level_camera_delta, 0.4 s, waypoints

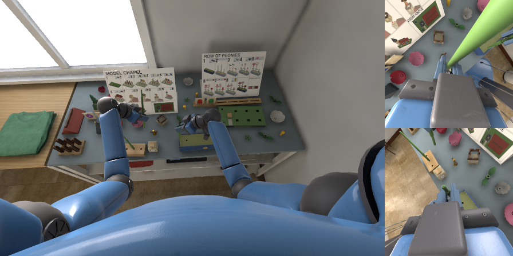R -71 741 413, -70 70 14, 37 18 91, 12. L -250 716 464, 38 86 33, 68 -3 -73, 16. Base. Camera 945, 0 87 49, 100 0 0

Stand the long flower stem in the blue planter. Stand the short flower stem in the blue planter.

R646512509508517498488 L646516509509502492484 B500500500
